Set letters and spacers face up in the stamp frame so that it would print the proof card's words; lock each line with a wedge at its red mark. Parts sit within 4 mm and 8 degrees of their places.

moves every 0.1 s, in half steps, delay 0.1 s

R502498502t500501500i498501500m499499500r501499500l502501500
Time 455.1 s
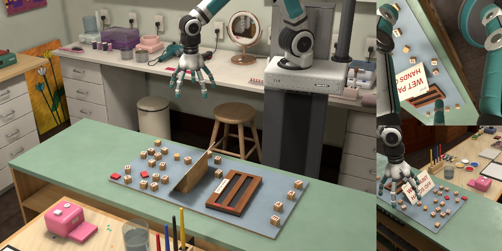C528 R497665653500600500593500464158t500410647i585472647m553573647r447573647l415472647e578549684

Rt500502500i496501501m497496501r503496501l504501501
Rt500521506i493502502m492489504r508489504l513504504
Rt500521506i492503502m492489504r508489504l513504504
Rt500521505m492489503r508489503l513504503
Rt500517503i494502501m492489503r508489503l513504503
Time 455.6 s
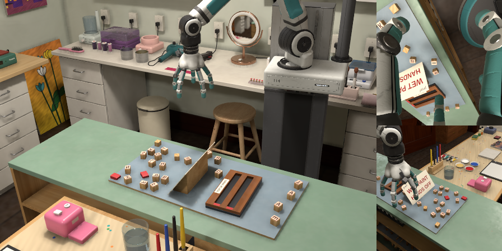C528 R497665654500600500593500464135t500429652i578475649m546563650r454563650l426476650e578549684

Rt500513501i495502500m492489502r508489502l513504502
Rt500510500i495501500m492489501r508489501l513505501
Rt500506499i495501500m492489501r508489501l513505501
Rt500506499i495502500m492489500r508489500l513504500
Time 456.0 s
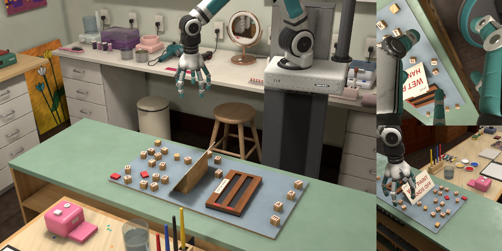C528 R497665654500600500593500464101t500445653i571477649m535549652r465549652l443482652e578549684

Rt500506499i495502500m493490500r507490500l513504500
Rt500508498i495502500m494492499r506492499l513504499
Rt500508498i495501500m496494499r504494499l513504499
Rt500508497m497496499r503496499l513504498
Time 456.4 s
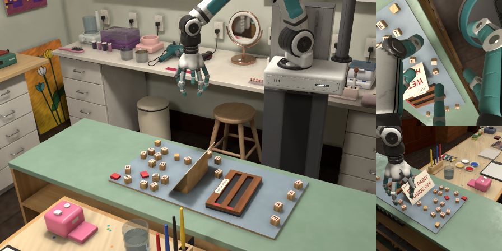C528 R497665654500600500593500464080t500453652i566479649m528539652r472539652l456486652e578549684

Rt500507496i496501499m498497498r502497498l513504497
Rt500507496i497501499m498497498r502497498l513504497
Ri497501499m498497498r502497498l512504496
Ri496501499m498497498r502497498l512504496
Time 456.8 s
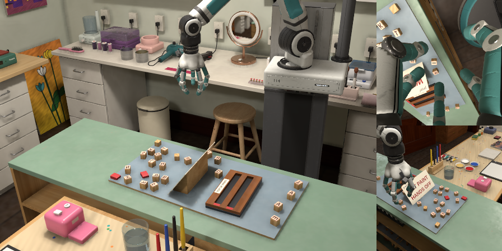C528 R497665654500600500593500464067t500462647i561480648m525535650r475535650l471490649e578549684

Ri496501499m497497498r503497498l512504495
Ri497501499m497497498r503497498l512504495
Ri498501499m498497498r502497498l511504494
Rl511504494 B500499500
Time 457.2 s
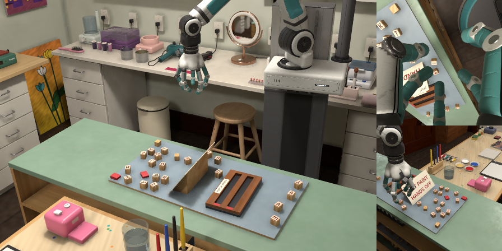C528 R497665654500600500593500464060t500463647i557481647m522531648r478531648l485495644e578549684

Rl511503493 B502493500
Rl510503493 B506481500
Rl510503492 B510468500
R492502501l509503492 B514457500
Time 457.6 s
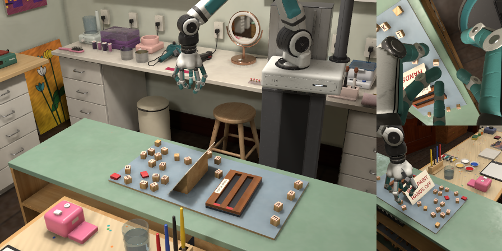C528 R493664654500600500593500464058t500463647i556482646m522530647r478530647l497499636e575549684

Rl509503491 B516448500
Rl509503491 B518442500
Rl508503491 B519439500
Rl508503490 B519438500
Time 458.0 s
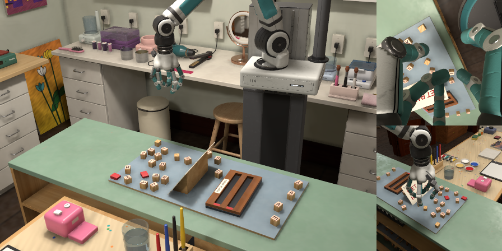C528 R469665656500600500593500463058t500463647i556482646m522530647r478530647l508502626e553549686

Rl507502490 B518440500
Rl507502490 B516446500
Rl506502490 B514454500
Rl506502489 B511464500
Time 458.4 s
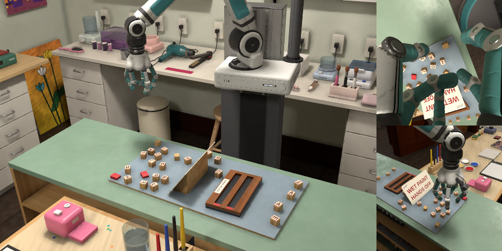C528 R442665658500600500593500464058t500463647i556482646m522530647r478530647l516505614e527549688

Rl504501491 B508475500
Rl502501493 B504488500
Rl501500494
Rl500500495
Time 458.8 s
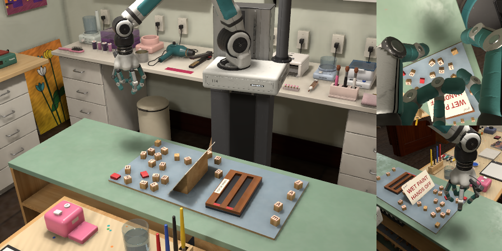C528 R433665658500600500593500464058t500463647i556482646m522530647r478530647l521507604e515549689

Rl500500495
Rl500500495
Rl500500495
Rl500500496
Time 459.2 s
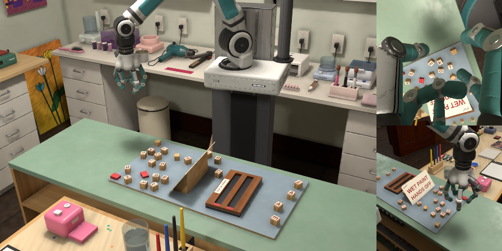C528 R434665658500600500593500464058t500463647i556482646m522530647r478530647l521507598e515549688

Rl499500496
hold
hold
Ri490503500
Ri495502502
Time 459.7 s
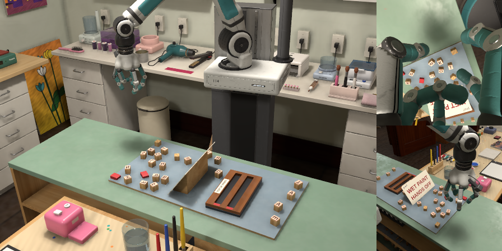C528 R434665658500600500593500464058t500463647i556482646m522530647r478530647l520507593e515549688

Ri495502502
Ri488504498
Ri488504498
Ri488504498
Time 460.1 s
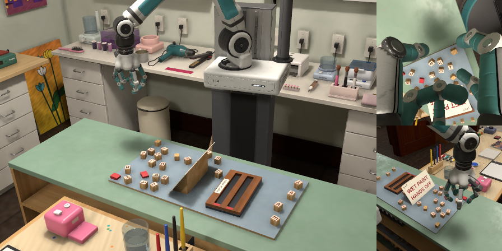C528 R434665658500600500593500464058t500463647i545485647m522530647r478530647l520507593e515549688

Ri488504497
Ri488504496
Ri488504496
Ri489504495
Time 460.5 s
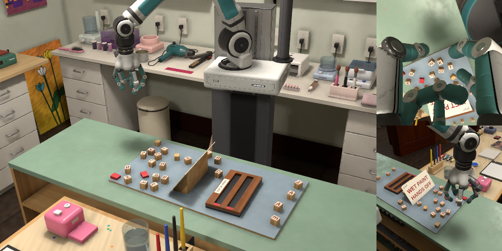C528 R434665658500600500593500464058t500463647i531490643m522530647r478530647l520507593e515549688

Ri489504495
Ri489503495
R504500498i491503496
R515502488500506500500i491503496
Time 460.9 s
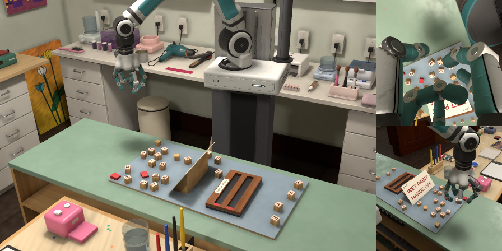C528 R434665658500600500593500464058t500463647i519494638m522530647r478530647l520507593e515549688

R533508473500516500500i492503496
R555520453500536500500i492502496
R571534437500554500500i492502496
R577542432500568500500i493502496
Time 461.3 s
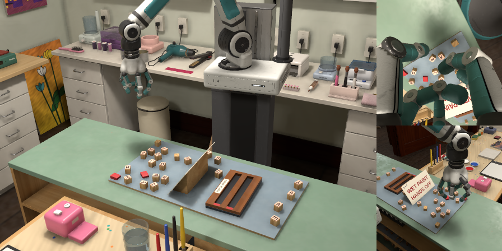C528 R442668651500600500585500447058t500463647i509497634m522530647r478530647l520507593e517548687

R575542435500576500500i493503496
R573540439498580500500i493503496
R568540441498584500500i493502496
R566542442498586500500i493502496
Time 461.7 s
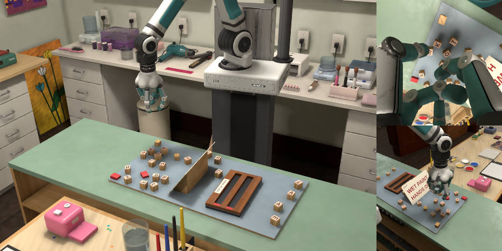C528 R458677637500600500544500410058t500464647i501500629m522530647r478530647l520507593e520548683

R564542444498586500500i493502495
R564544446498586500500i493502495
R562546446498586498500i493502495
R562554446498584498500i494502495
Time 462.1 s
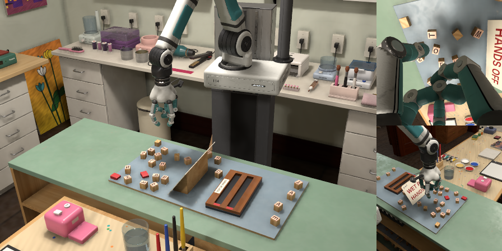C528 R471687624499600500483500402057t500464647i493502624m522530647r478530647l520507593e520550676

R562562446498584500500i494502494
R560572448500582500500i494502494
R553584455498578500500i494502494
R540584466498564500500
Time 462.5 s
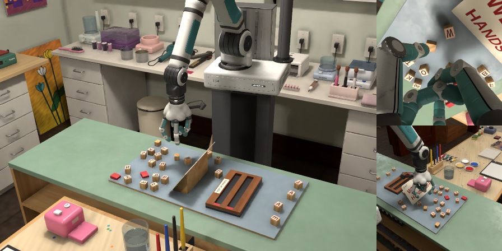C528 R484701613500600501430500429057t500464647i488504619m522530647r478530647l520507592e518555664

R522570484498544500500
R507546495498526500500
R500520500
hold
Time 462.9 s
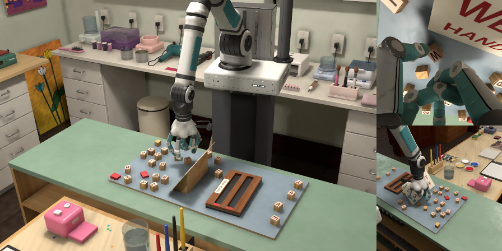C528 R488715609500600500412500452057t500464647i486504619m522530647r478530647l520507592e515563652

hold
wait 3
R498498502
hold
hold
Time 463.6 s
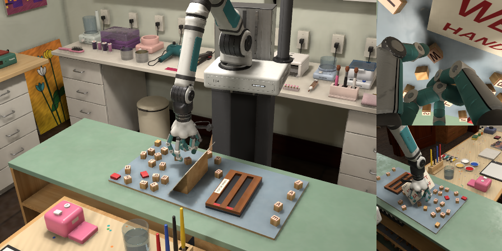C528 R488715609500600500412500452057t500464647i486504619m522530647r478530647l520507592e515563652

hold
Rm497496501r503496501
hold
Rm497496501r503496501
Rm497495501r503495501
Rm497495501r503495501
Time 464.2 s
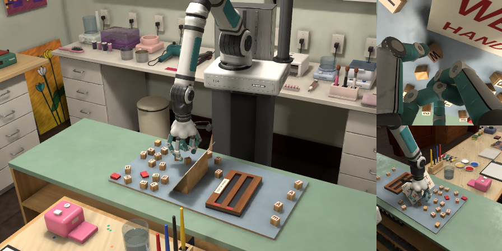C528 R488715609500600500412500452052t500464647i486504619m519526648r481526648l520507592e515563652

Rm497495501r503495501
Rm496495500r504495500
Rm495494499r505494499
Rm495494498r505494498
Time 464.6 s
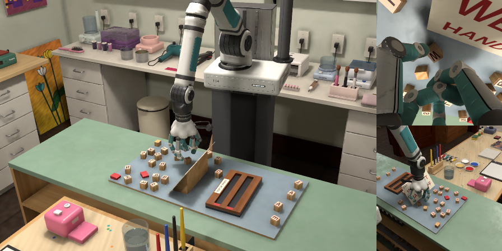C528 R488715609500600500412500452044t500464647i486504619m516521649r484521649l520507592e515563652

Rm495493498r505493498
hold
hold
R500512504500502500500m499499500r501499500
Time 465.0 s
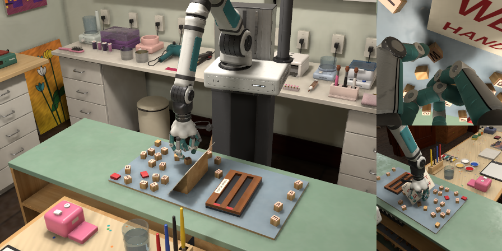C528 R488715609500600500412500452032t500464647i486504619m510514647r490514647l520507592e515563652

R500524504
R502528504
R500522504
R500512504
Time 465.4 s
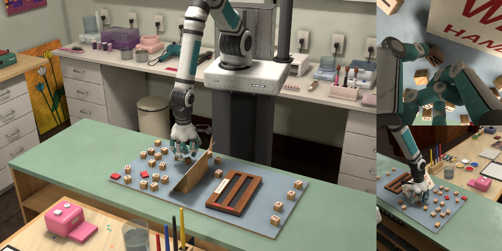C528 R488719609500600500412500453030t500464647i486504619m510513647r490513647l520507592e513566649

R500502502
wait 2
Rt500502502m498498500r502498500
hold
Rt500503501
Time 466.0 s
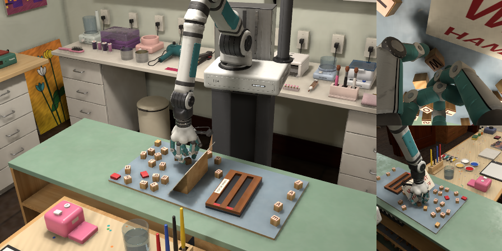C528 R488720609500600500412500453030t500464647i486504619m509513647r491513647l520507592e512567648

Rt500506499m499498500r501498500
Rt500507499m499498500r501498500
Rt500506499m499498500r501498500
Rt500506499m498497499r502497499
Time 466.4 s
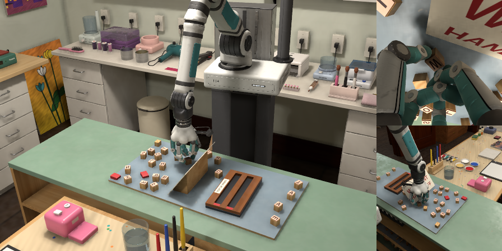C528 R488720609500600500412500453022t500470648i486504619m508511647r492511647l520507592e512567648

Rt500507498m498497499r502497499
Rt500509497m497497498r503497498
Rt500509497m497496498r503496498
Rt500509497
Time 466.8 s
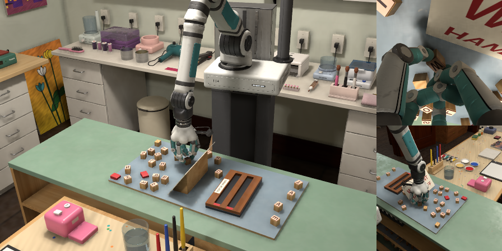C528 R488720609500600500412500453018t500474647i486504619m507510647r493510647l520507592e512567648

Rm498496498r502496498
R502496502
R506480505500502498500t500506497
R515464510500506498500
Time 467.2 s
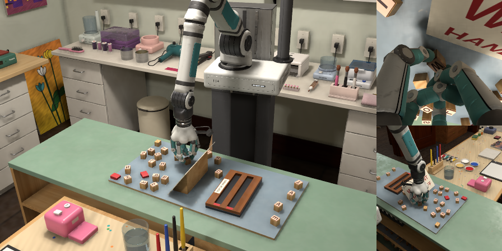C528 R489720609500600500412500453018t500475647i486504619m507511648r493511648l520507592e513567648

R542456524500512498500
R572456540500518498500
R595466550500524496500
R605476553502530496500
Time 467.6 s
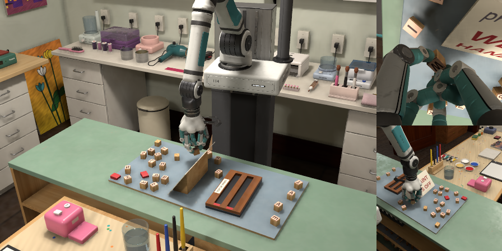C528 R500711615501600500407501462018t500475647i486504619m507511648r493511648l520507592e519559655

R610482549503530494500
R611484539501530492500
R604484507501528492500
R590482467501526494500
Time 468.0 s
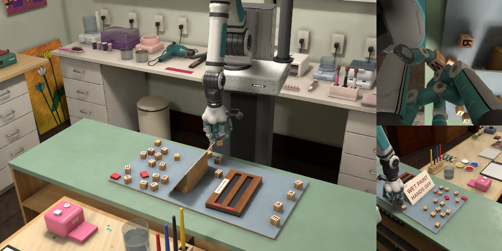C528 R523708624505600500401505484018t500475647i486504619m507511648r493511648l520507592e531552663

R560484424501534492500
R531486395501546492500
R510490378499552492500
R501494377499552494500
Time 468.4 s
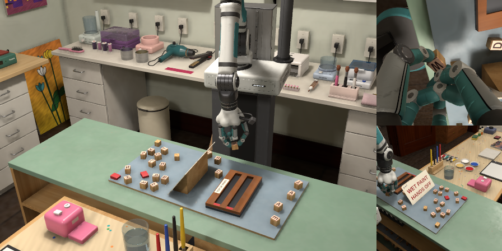C528 R534705607509600499401509512018t500475647i486504619m507511648r493511648l520507592e537553659

R496506385497546494500
R496518399496536496500
R497530433498524498500
R497534468498514500500
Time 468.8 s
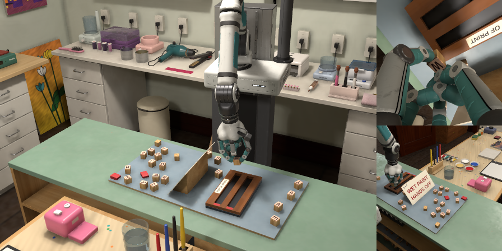C528 R534707583511599495410512541018t500475647i486504619m507511648r493511648l520507592e536561647

R499522490498508500500
R500506500
R498498502498500500500
R498498504
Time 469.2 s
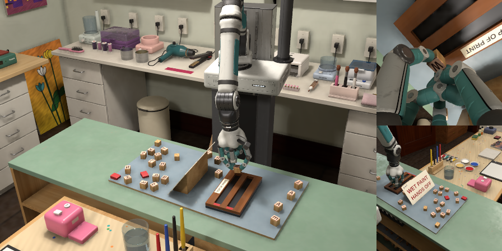C528 R534711581511599495412513546018t500475647i486504619m507511648r493511648l520507592e535565642

hold
R500500502
R500508502
R500518502502500500500
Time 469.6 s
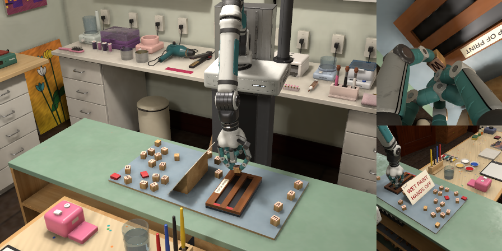C528 R534712581511599494412513545018t500475647i486504619m507511648r493511648l520507592e535565642

R500520502
R498514504
R495506506
R495502508502500502500
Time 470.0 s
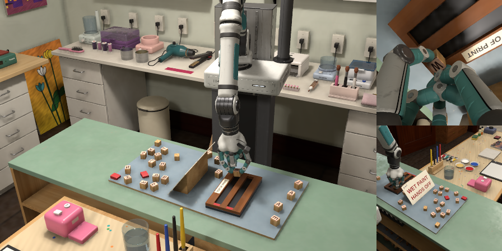C528 R534715581511599495412512546018t500475647i486504619m507511648r493511648l520507592e535568639

R500502504507500511500
R506504501510500519500
R510508499512500523500
R510508501510500523500
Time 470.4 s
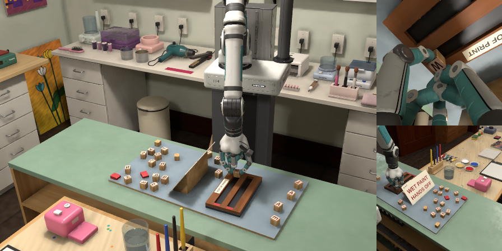C528 R534716581502600501411502546018t500474647i486504619m507511648r493511648l520507592e537569638

R506504503507500515500
R504498504503500506500
hold
R500498504
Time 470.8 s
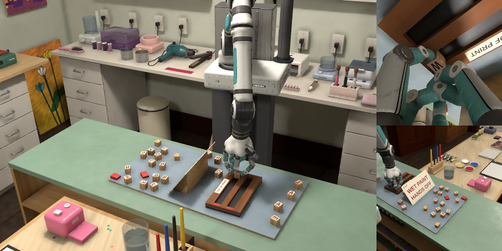C528 R535717581493600505412491546018t500474647i486504619m507511648r493511648l520507592e542570635

hold
hold
Rt500495500m502502500r499501500
Rr498502500
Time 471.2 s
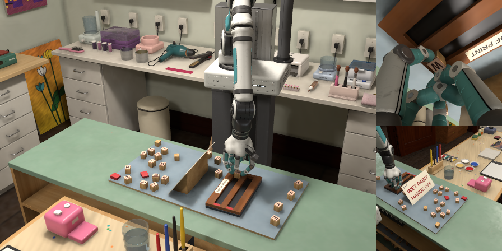C528 R535717581493600505412491546018t500474647i486504619m507511648r493511648l520507592e542570635

hold
Rt500495500m501502500
Rt500495500
hold
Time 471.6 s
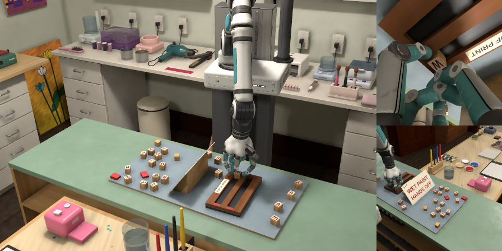C528 R536717581493600505411491546026t500468647i486504619m509513648r491513648l520507592e542570635

Rt500496499
Rt500498499m500500499r499501499
Rt500499499
Rt500502499
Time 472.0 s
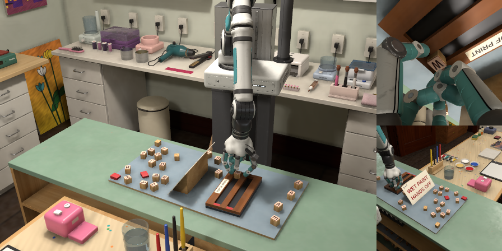C528 R535717581493600505411491546029t500464646i486504619m509513647r491513647l520507592e542570635

Rt500501500
Rt500499500
R500496502t500498501
R500482500r500499500
R503470492
R514470461500502500500
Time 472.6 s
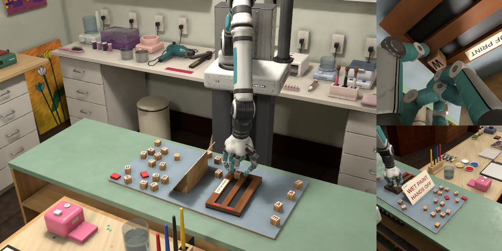C528 R536716581493600505411491546030t500463647i486504619m509513647r490514647l520507592e542570636

R527482428498506498500
R536492403498510498500
R539496391496516496500
R542496388494520495500
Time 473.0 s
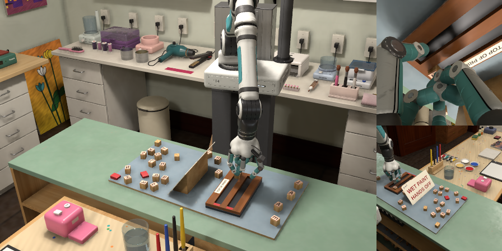C528 R541712567494600505413492549030t500463647i486504619m509513647r490513647l520507592e544574633

R539498389494522495500
R541500390494522495500
R541502390494522495500
R539504395494520495500
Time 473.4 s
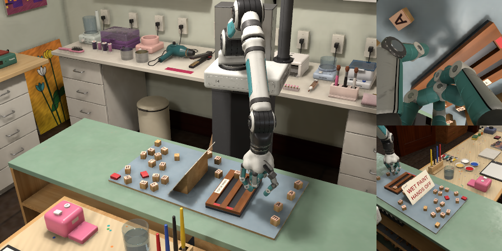C528 R551712540498600503423497564030t500463647i486504619m509513647r490513647l520507592e548592620

R534508405494516497500
R525512430496510498500
R517514455
R506508481496502500500
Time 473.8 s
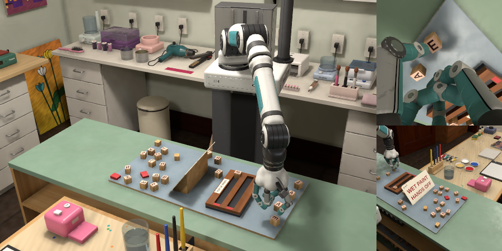C528 R557715523500600501430499571030t500463647i486504619m509513647r490513647l520507592e550607614

hold
R500496502
hold
R500500502
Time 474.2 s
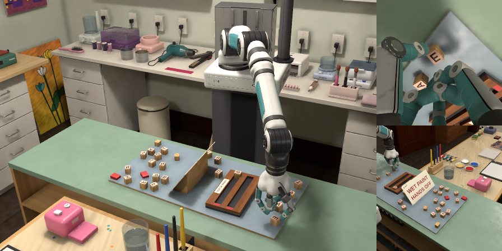C528 R559716520500600500430500572030t500463647i486504619m509513647r490513647l520507592e551610613

R498508502
R498518502
R500520502
R500514502
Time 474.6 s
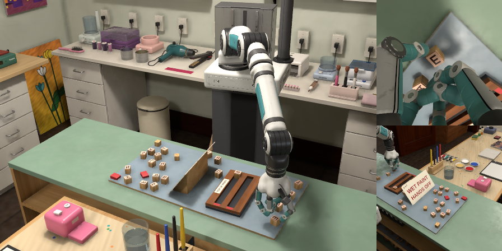C528 R559718520500600500430500572030t500463647i486504619m509513647r490513647l520507592e551612613

R500506502
hold
hold
hold
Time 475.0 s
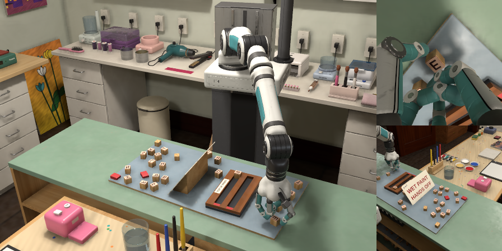C528 R559721520500600500430500572030t500463647i486504619m509513647r490513647l520507592e551614613

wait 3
R498496504
hold
hold
R500498504
Rt500503502m499498500r502498500
hold
Rt500504501m499498500
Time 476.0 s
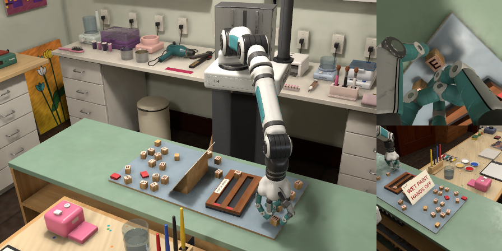C528 R559721520500600500430500572029t500463647i486504619m509513647r491513647l520507592e551614613

Rt500507499m499498500r502498500
Rt500507499m499498500r502498500
Rt500507499m498498500r502498500
Rt500505499m498498500r502497499
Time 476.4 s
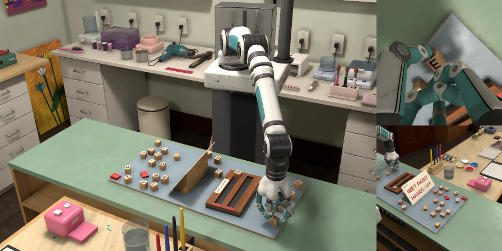C528 R559720520500600500430500572021t500471648i486504619m508511647r493510647l520507592e551614613

Rt500508497m498497499r502496498
Rt500509497m498497499r503496498
Rt500509497m497496498
hold
